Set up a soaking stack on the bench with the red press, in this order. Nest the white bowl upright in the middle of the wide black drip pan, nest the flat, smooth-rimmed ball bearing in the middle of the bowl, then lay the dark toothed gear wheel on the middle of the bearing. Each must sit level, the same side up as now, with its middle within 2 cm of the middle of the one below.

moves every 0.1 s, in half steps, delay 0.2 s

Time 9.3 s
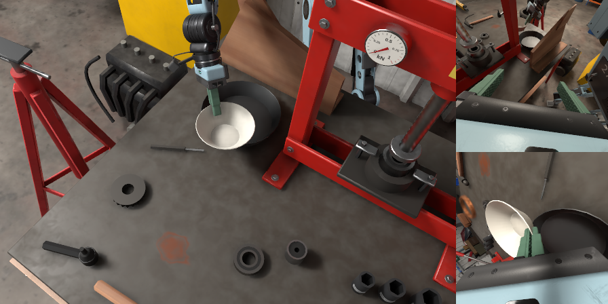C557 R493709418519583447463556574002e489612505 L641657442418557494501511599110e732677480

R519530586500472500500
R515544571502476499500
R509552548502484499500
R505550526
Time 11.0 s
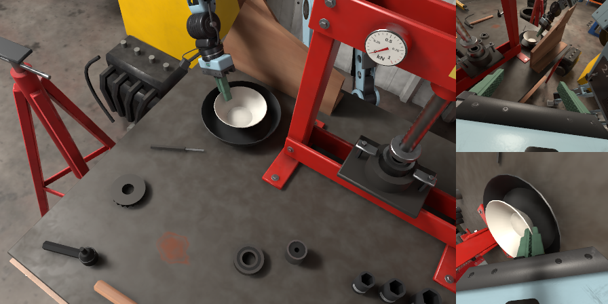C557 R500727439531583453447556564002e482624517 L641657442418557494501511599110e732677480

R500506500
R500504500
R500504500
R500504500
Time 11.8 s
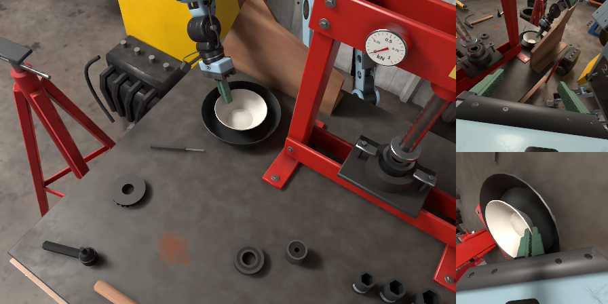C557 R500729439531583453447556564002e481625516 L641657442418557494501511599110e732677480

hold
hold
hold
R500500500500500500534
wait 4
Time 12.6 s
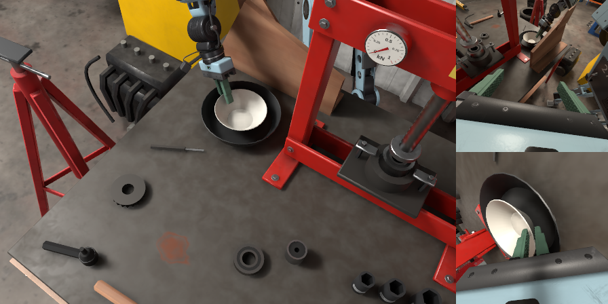C557 R500729439531583453447556564028e481625516 L641657442418557494501511599110e732677480

hold
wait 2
R496484505
R493466510500498500500
R488454511500492503500
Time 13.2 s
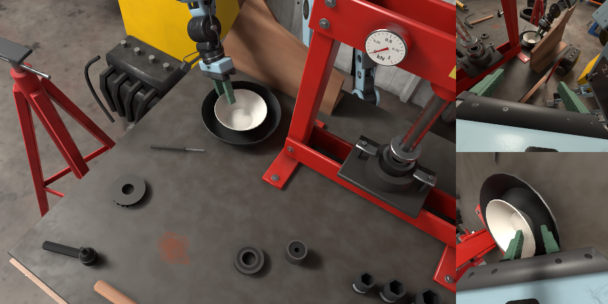C557 R499728440531583453447556564036e481624517 L641657442418557494501511599110e732677480

R486454511502484506500
R485460506502476509500
R488468501503470510500
R489476496501466512500
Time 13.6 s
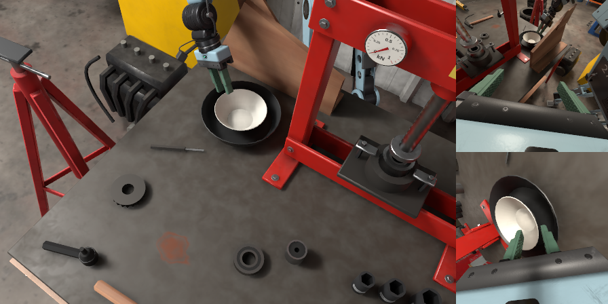C557 R496718442533585458436553556036e484618521 L641657442418557494501511599110e732677480

R488482494502464513500
R488486491502464513500
R490490490504464512500
R490494487504466512500
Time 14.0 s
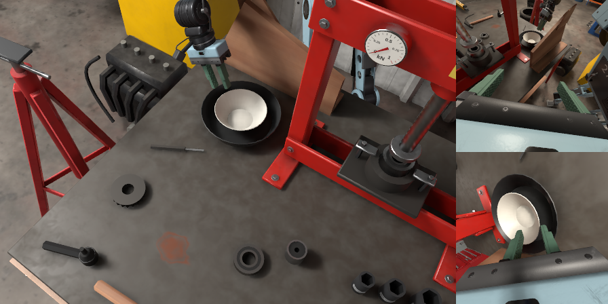C557 R494714441534588467421546540036e484618519 L641657442418557494501511599110e732677480

R491498484501466512500
R491498482501464512500
R490502480502464513500
R489502478502466513500
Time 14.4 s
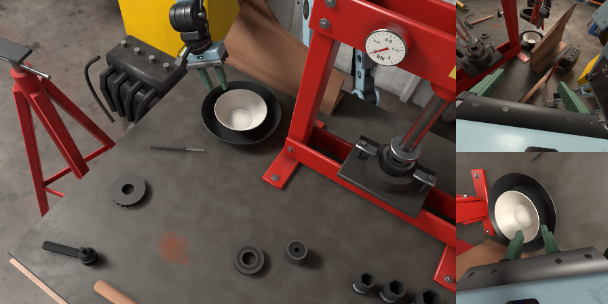C557 R492713437533592478409538518036e483621514 L641657442418557494501511599110e732677480

R490504480502466513500
R490502480502466513500
R490502480502466513500
R490502480501464512500
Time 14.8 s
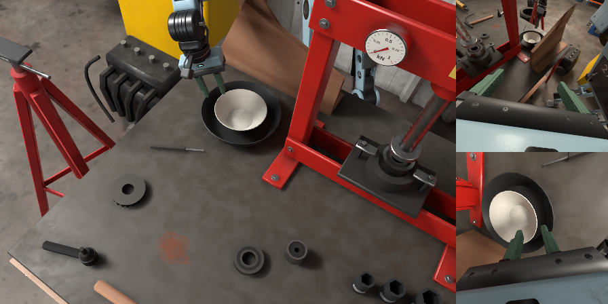C557 R490714433528595488404528495036e482625508 L641657442418557494501511599110e732677480

R490502480501464512500
R491502477502466513500
R492502479502466513500
R492500479502466513500e495538476
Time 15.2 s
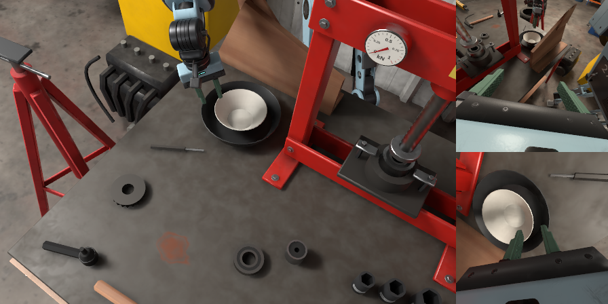C557 R488714428522598496407520470036e481631502 L641657442418557494501511599110e732677480

R491500477502466513500e496538478
R489500478502466513500
R491500477502464513500
R491500477502464513500
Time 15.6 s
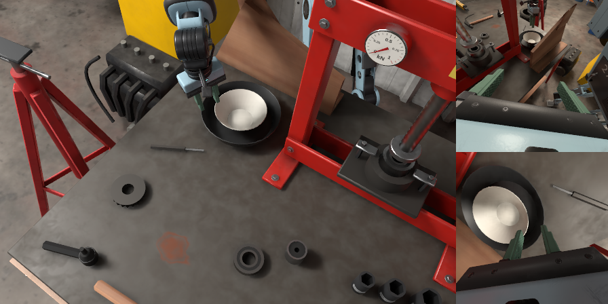C557 R485714424512599502416512447036e481638497 L641657442418557494501511599110e732677480

R491500477501466512500
R493498473501466512500
R493498473502464513500
R493496473502464513500
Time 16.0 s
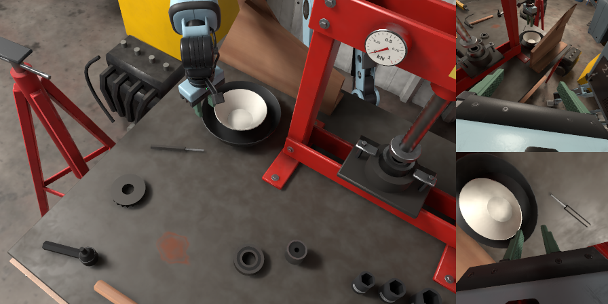C557 R483714419502600506432506427036e484637489 L641657442418557494501511599110e732677480

R491496472501466512500
R493498473501466512500
R491502474502466513500
R491504472502466513500
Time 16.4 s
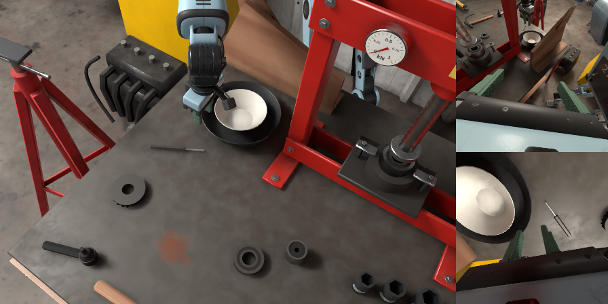C557 R481713413491599507453502412036e488633482 L641657442418557494501511599110e732677480

R490508473501466512500
R491514474501464512500
R492522476501466512500
R494536475500472510500
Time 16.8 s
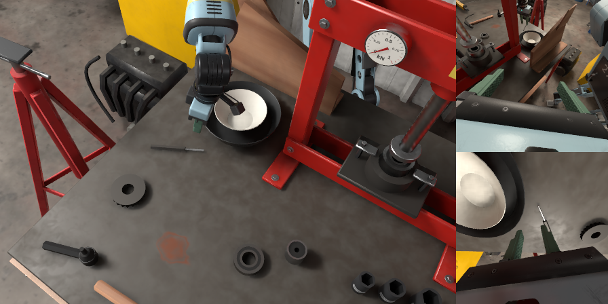C557 R479715407480598505478500402036e492632476 L641657442418557494501511599110e732677480

R495550476500482507500
R495558484501490504500
R497556490
R500548493
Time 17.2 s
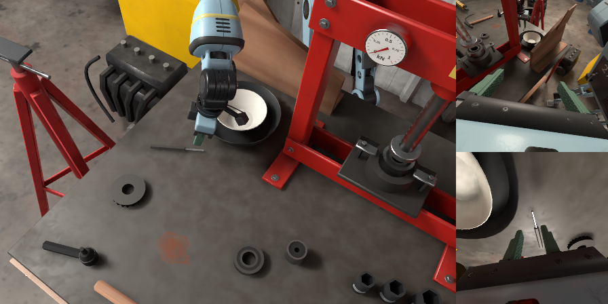C557 R478727402474597502493501400036e496635469 L641657442418557494501511599110e732677480

R500536497
R500524500
R500514500
R500506500
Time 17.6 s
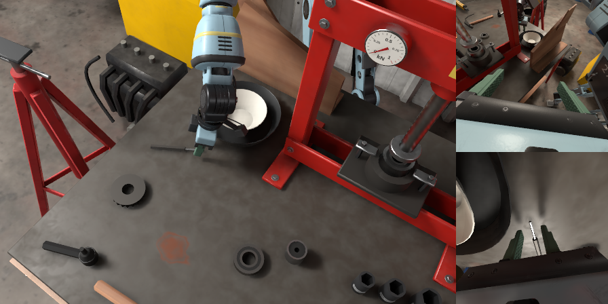C557 R478733402474597502493500400036e498639466 L641657442418557494501511599110e732677480

hold
hold
R500502500
R500506500500502500500
R500508500
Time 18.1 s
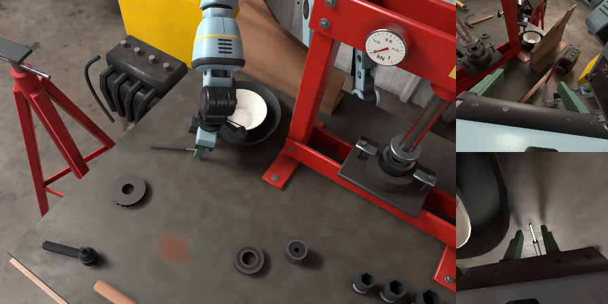C557 R478734402474597502493500400036e498640466 L641657442418557494501511599110e732677480

R500506500
R500504500
R500504500
R500506500
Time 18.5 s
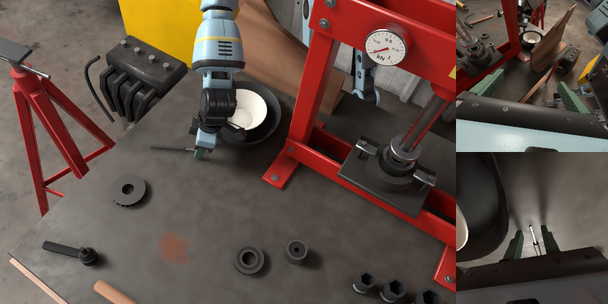C557 R478736402474597502492500400036e498640465 L641657442418557494501511599110e732677480

R500506500
R500504500
R500500500
hold
hold
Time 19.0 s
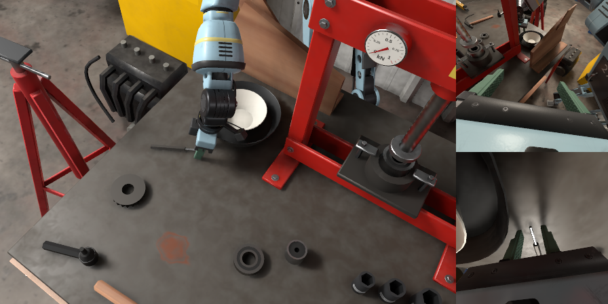C557 R478736402474597502492500400036e498641465 L641657442418557494501511599110e732677480

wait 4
R498498501
hold
R500498500
hold
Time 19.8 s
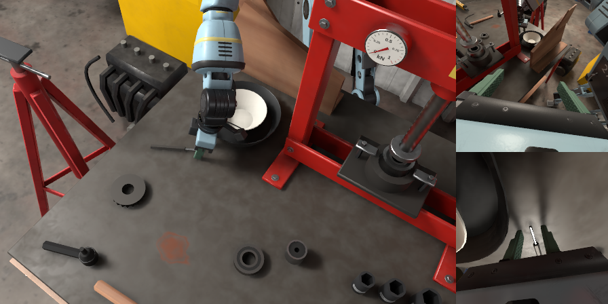C557 R478736402474597502492500400036e498641465 L641657442418557494501511599110e732677480

hold
R500500500500500500464
hold
hold
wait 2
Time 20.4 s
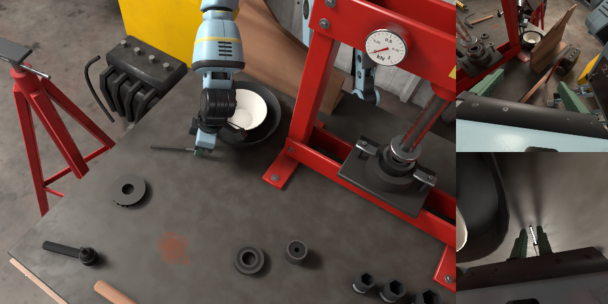C557 R478736402474597502492500400006e498641465 L641657442418557494501511599110e732677480

hold
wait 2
R500484500
R502466499
R502444496
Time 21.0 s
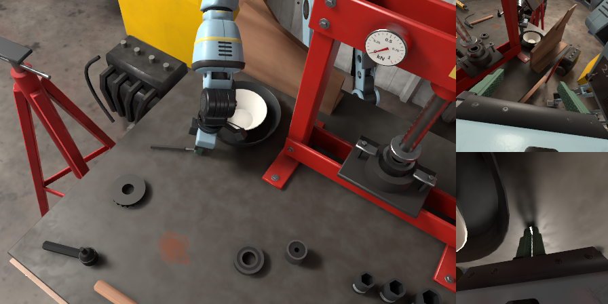C557 R478735402474597502492500400005e498640465 L641657442418557494501511599110e732677480

R504426492500500500500
R507410482498502497500
R514408475495506494500
R518418464487514490500
